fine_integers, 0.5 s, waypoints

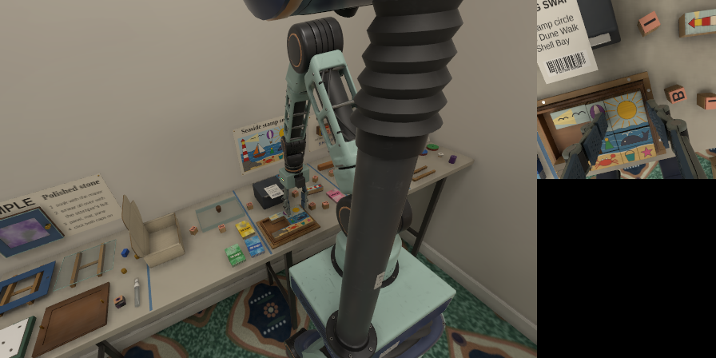R 423 -47 854, 0 0 -100, -1 -100 0, 62. Base. Camera -217 312 1519, 76 -30 -58, -44 -89 -11
42302,-4659,85442,-31394,127,-55,6176,0,0,0

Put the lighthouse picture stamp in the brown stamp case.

43994,-7405,89367,-31148,-3914,-19,4878,0,11,0
